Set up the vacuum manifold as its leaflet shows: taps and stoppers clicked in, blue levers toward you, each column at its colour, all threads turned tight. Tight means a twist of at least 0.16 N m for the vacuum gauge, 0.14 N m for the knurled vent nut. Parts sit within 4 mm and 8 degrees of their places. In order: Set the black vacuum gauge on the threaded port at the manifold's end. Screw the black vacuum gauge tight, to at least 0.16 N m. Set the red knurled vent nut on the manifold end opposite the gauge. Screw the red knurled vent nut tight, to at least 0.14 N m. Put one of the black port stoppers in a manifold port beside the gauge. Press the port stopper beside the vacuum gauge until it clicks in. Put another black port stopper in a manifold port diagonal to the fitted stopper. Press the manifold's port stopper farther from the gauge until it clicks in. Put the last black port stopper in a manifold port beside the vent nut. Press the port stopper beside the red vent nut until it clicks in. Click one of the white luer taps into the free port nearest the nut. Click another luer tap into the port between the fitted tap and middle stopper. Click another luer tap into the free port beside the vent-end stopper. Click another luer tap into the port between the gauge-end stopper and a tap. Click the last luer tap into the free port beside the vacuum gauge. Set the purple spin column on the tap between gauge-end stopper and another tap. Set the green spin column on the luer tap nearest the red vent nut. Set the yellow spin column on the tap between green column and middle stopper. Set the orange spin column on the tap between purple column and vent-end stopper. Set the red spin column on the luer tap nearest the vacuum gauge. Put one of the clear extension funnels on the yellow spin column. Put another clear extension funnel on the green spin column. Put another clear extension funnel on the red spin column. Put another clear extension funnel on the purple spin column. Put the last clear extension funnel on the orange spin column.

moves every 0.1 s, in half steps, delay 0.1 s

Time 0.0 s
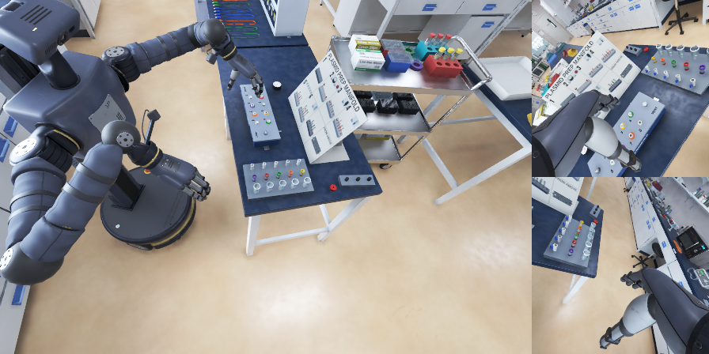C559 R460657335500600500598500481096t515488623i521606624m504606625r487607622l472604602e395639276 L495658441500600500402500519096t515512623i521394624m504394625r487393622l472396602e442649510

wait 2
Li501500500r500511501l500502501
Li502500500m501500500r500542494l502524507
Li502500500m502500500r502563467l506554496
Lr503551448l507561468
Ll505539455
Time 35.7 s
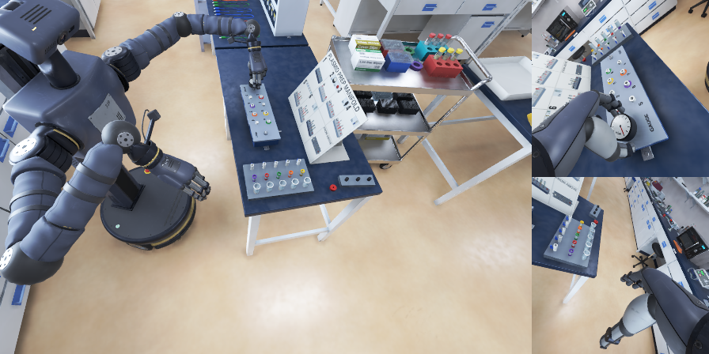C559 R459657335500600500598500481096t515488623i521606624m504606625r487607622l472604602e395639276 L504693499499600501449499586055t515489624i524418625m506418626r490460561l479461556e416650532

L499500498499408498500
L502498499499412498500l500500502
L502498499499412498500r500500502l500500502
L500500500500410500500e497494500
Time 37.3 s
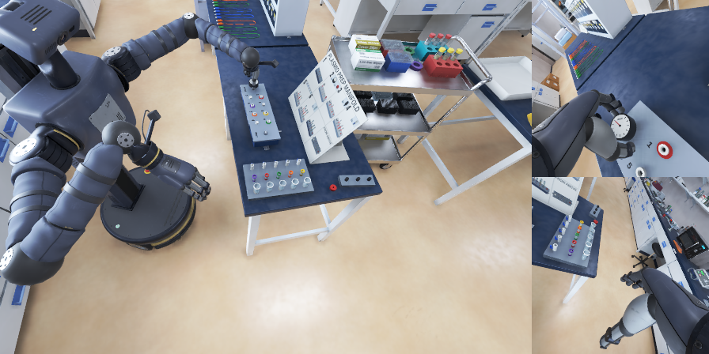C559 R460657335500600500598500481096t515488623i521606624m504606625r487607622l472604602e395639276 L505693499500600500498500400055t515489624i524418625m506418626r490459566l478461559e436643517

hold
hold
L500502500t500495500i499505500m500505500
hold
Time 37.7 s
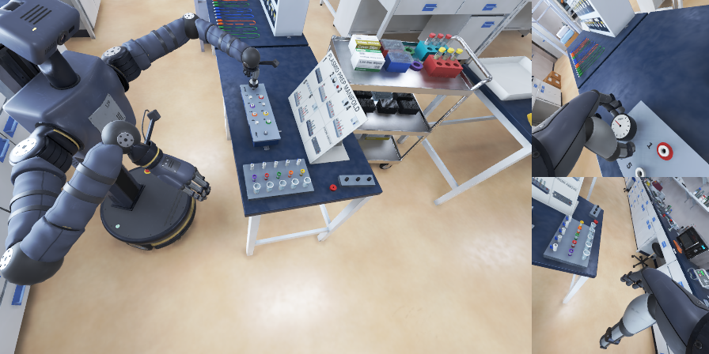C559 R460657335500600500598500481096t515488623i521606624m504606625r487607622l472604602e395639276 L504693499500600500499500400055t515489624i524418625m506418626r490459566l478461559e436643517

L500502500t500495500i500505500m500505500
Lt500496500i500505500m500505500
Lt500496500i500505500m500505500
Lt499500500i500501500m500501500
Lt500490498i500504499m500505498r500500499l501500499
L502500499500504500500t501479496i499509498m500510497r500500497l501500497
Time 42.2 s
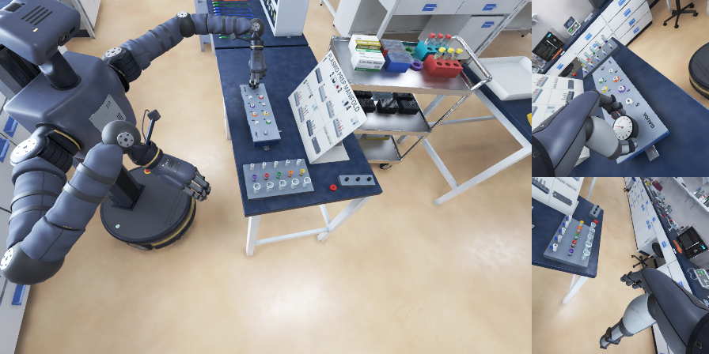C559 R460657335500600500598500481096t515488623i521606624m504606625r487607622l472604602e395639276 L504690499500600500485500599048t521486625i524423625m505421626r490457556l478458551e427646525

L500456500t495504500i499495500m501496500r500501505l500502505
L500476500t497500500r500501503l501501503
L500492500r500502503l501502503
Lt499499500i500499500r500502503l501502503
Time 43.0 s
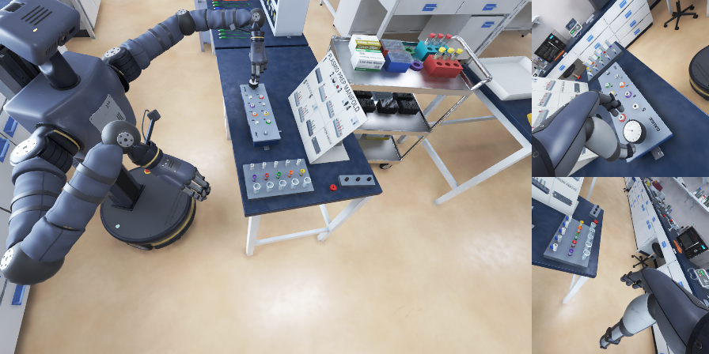C559 R460657335500600500598500481096t515488623i521606624m504606625r487607622l472604602e395639276 L504682499500600500485500599059t515490625i524416625m506416625r490461565l479462558e427644524

Ll500499501 B503500483
B505500470
R499502496 L501498494 B507500459
L501498494 B509500450
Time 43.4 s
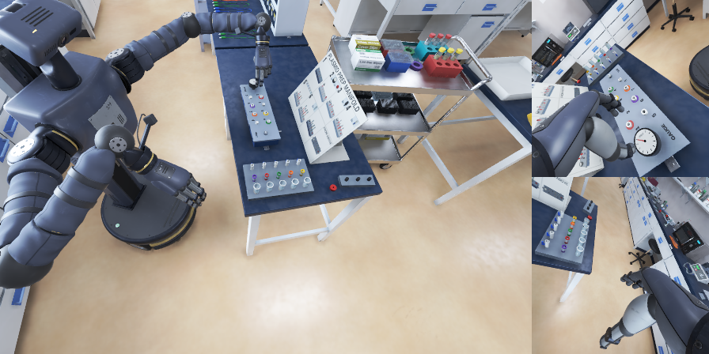C559 R455657326500600500596500473096t515488623i521606624m504606625r487607622l472604602e386639273 L513682487500600500493500600059t515490625i524416625m506416625r490460566l478461559e438645518

B510499441
R499500498 L502500499 B511499433
L500500497 B513499428
B514499425
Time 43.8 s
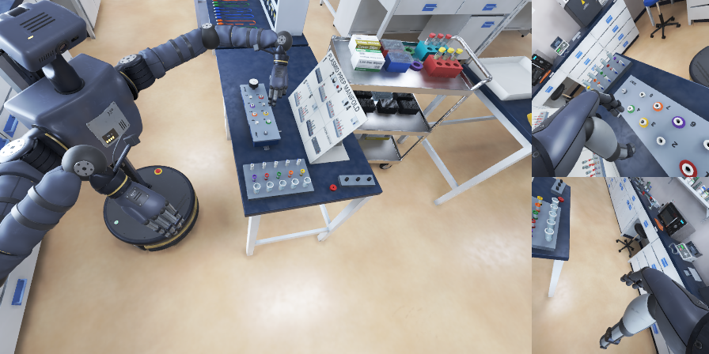C559 R444657309500600500591500458096t515488623i521606624m504606625r487607622l472604602e370639268 L528682457500600500510500600059t515490625i524416625m506416625r490460566l478461559e456644503

B514499422
B513499421
R497498500 B513499423
B513499427
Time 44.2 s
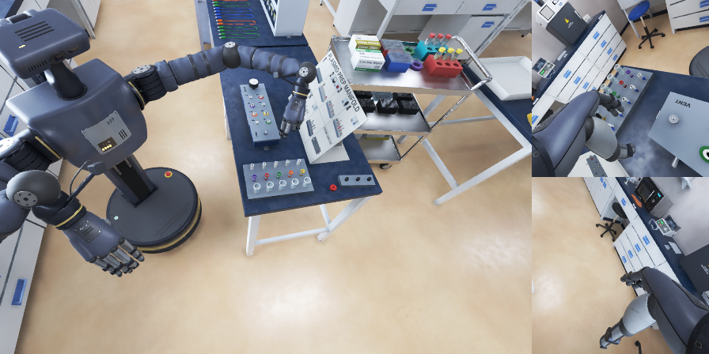C559 R422657285500600500577500436096t515488623i521606624m504606625r487607622l472604602e337639266 L541682407500600500535500594059t515490625i524416625m506416625r490460566l478461559e486644467

B512499433
B510499440
R501500502 B509499449
B507499458
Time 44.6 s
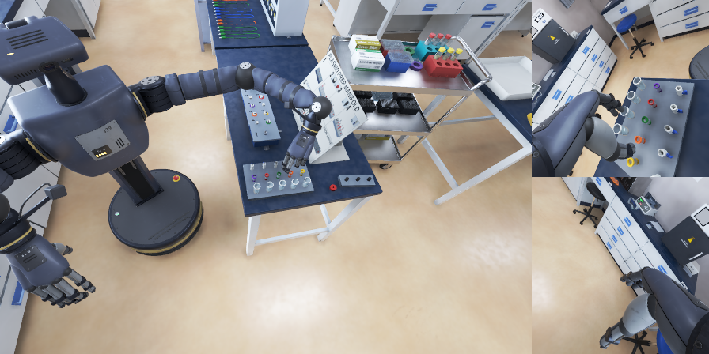C559 R404657274500600500565500424096t515488623i521606624m504606625r487607622l472604602e320639268 L542682374500600500550500586059t515490625i524416625m506416625r490460566l478461559e497644445

B506500469
R501498502 L501500504 B503500480
R502498503
R502498503 L502498506
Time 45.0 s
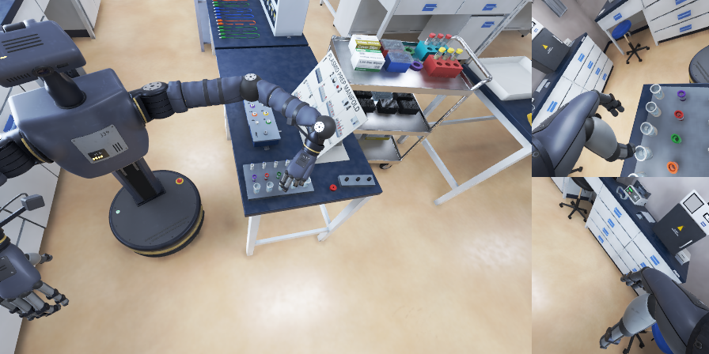C559 R396657269500600500558500419096t515488623i521606624m504606625r487607622l472604602e309639271 L541682358500600500557500582059t515490625i524416625m506416625r490460566l478461559e502644430

L501498504
hold
hold
hold
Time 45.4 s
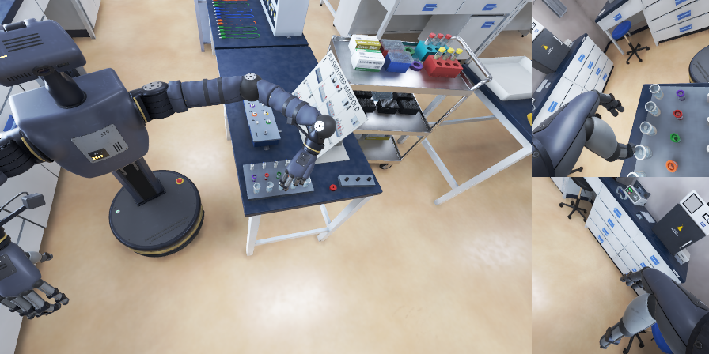C559 R396657269500600500558500419096t515488623i521606624m504606625r487607622l472604602e309639272 L541682359500600500557500582059t515490625i524416625m506416625r490460566l478461559e502644430

hold
L507494502500494500500t500496500i500504500m500504500
L517490502500484500500t500495500i500505500m500505500
L535492506500464500500i500505500m500505500
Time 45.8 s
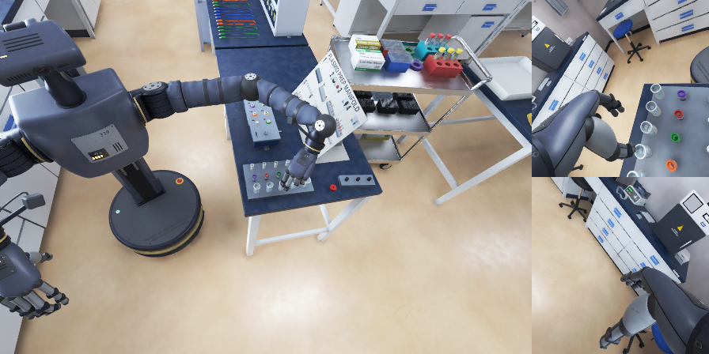C559 R396656270500600500558500419096t515488623i521606624m504606625r487607622l472604602e309639272 L542681359500600500554500584055t515488625i524418625m506418626r490460566l478461559e502644430

L556498510500446500500t500496500i500505500m500505500
L578508516500428500500t500496500i500505500m500505500
L589516517500414500500t500496500
L595524518499408498500t500498500e496500521
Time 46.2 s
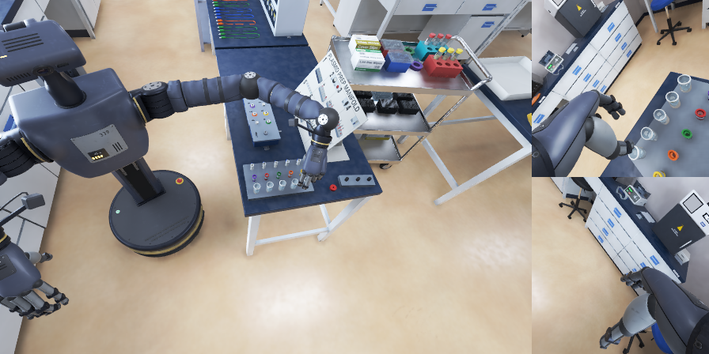C559 R396656270500600500558500419096t515488623i521606624m504606625r487607622l472604602e309639272 L556682361500600500513500599044t515483625i524424625m506425626r490460566l478461559e502645432

L593530516500408497500t500489498i500506499m500506498r500500498l501500499
L592534518500408497500t500496499i500503499m500502499r500500499l501500500
L591542516499410498500t500501500i500499500m500499500r500500501l500500501
L588550516499416498500r500500501l500500501
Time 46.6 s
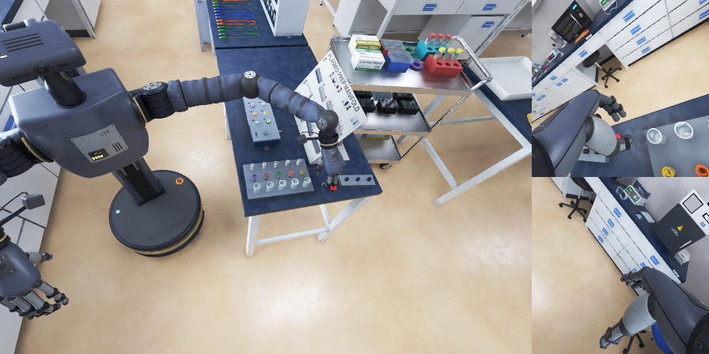C559 R396656270500600500558500419096t515488623i521606624m504606625r487607622l472604602e309639272 L578689366500600500441500581034t515477624i524428625m506428625r490460565l479461559e502646433

L580556512502424499500
L562560508502440499500e505506451
L542556505500458497500e507506457
L522542506500478497500
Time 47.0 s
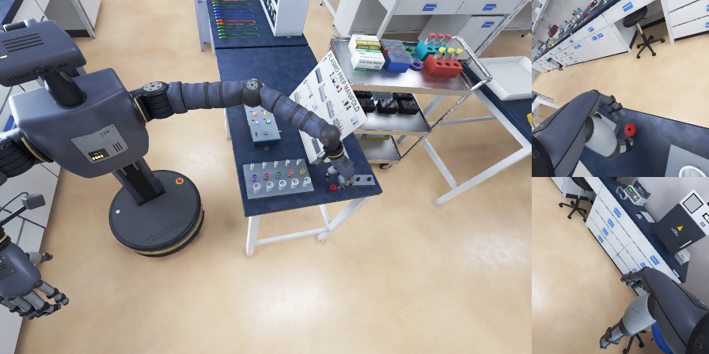C559 R396657269500600500558500419096t515488623i521606624m504606625r487607622l472604602e309639272 L591700368499600500413499550040t515481624i524426625m506426625r490460566l479461559e503647425

L510528503502492499500
L503514500
hold
hold
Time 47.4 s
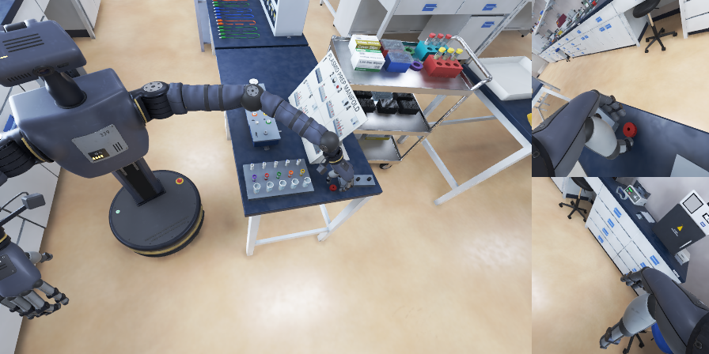C559 R396656270500600500558500419096t515488623i521606624m504606625r487607622l472604602e309639272 L593705368500600500410500544040t515481624i524426625m506426625r490460566l479461559e504648421

hold
L497512500t500495500i500504500m500504500
L496524501m500505500
L496526501t500495500i500505500
L498520501t500496500i500504500m500505500
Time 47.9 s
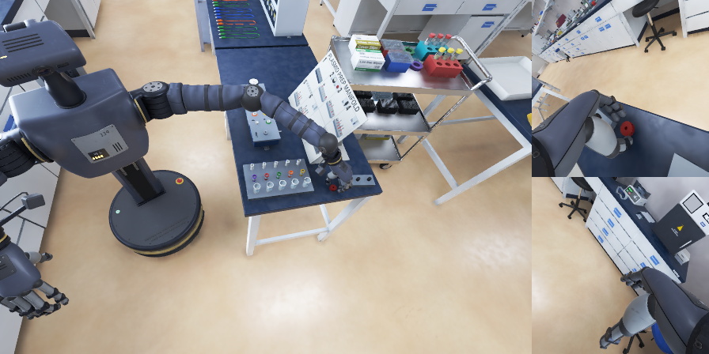C559 R396656270500600500558500419096t515488623i521606624m504606625r487607622l472604602e309639272 L592708368500600501410500544033t515477624i524429625m506429625r490460566l479461559e504649422

L499512498t500496500i500504500m500505500
L499506498t500496500i500505500m500505500
Lt500496500i500505500m500505500
L500500500t500496500i500505500m500505500
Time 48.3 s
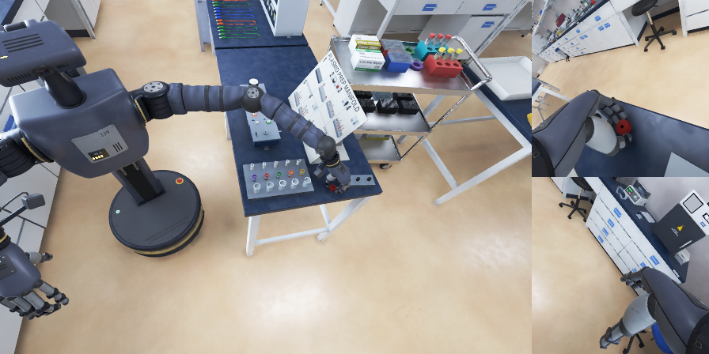C559 R396656270500600500558500419096t515488623i521606624m504606625r487607622l472604602e309639272 L592711368500600501410500544024t515473624i524434625m506435625r490460566l479461559e504650422

Lt499501500i500505500m500499500
Lt499499500i500501500m500501500
Lt500492498i500502499m500504498r500500499
Lt502485496i499504498m500507497r500500497l500500497
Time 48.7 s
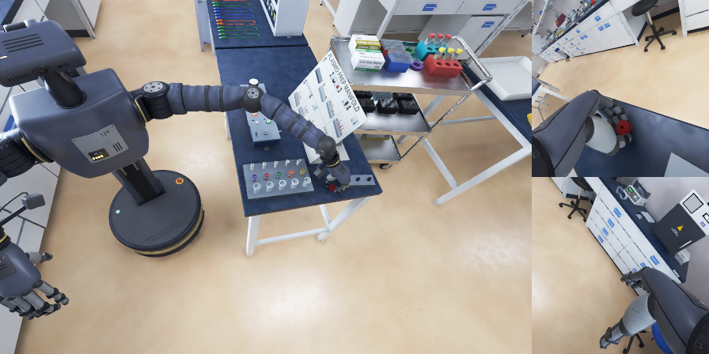C559 R396657270500600500558500419096t515488623i521606624m504606625r487607622l472604602e309639272 L592711368500600501410500544022t515474625i524438626m506436626r490460566l479461559e504650422

Lt502487497m500506498l501500497
Lt501487497i499505499r500500497e500506503
Lm499506498r500500497l501499498e501514504
Lt500488497l501500498e500522507
